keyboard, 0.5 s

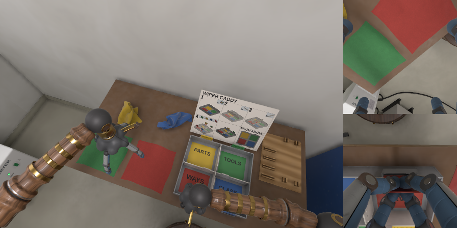R 103 983 56, 0 100 1, -46 -1 89, 2, tips 0 -11 177, 10 -1 177, -1 11 178, -10 1 178. L -236 813 262, -1 100 0, 95 0 -31, 195, tips 0 110 179, 110 0 179, 0 -110 179, -110 0 179. Base. Camera 1090, 0 88 48, 100 0 0

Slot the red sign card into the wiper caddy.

R> f6 x2 index 0 1 0 middle 1 -1 -1
